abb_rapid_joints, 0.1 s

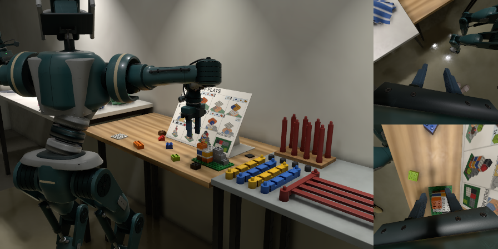R joints 56 104 -72 131 -94 73 143, 268 -411 114, 0 0 -100, 92 -40 0, 46. L joints 98 102 -69 98 114 -113 -70, 285 501 322, 9 -33 -94, -97 -24 -1, 40. Torso joints 338. Base. Camera -1185 -809 584, 92 27 -28, 28 -96 -1
T_ROB_R: MoveAbsJ [56.2,103.8,-72.3,131.2,-94.3,73.5,142.6], vmax, fine, tool0;
T_ROB_R: g_MoveTo 45.6;
T_ROB_L: MoveAbsJ [98.2,101.8,-69.5,98.4,114.0,-112.7,-69.7], vmax, fine, tool0;
T_ROB_L: g_MoveTo 40.4;
Set_torso [337.7];
Set_base [0.0,0.0,0.0];

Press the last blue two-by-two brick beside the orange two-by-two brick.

T_ROB_R: MoveAbsJ [56.9,96.3,-68.3,132.1,-95.0,79.3,141.0], vmax, fine, tool0;
T_ROB_R: g_MoveTo 53.4;
Set_base [0.2,0.0,0.0];
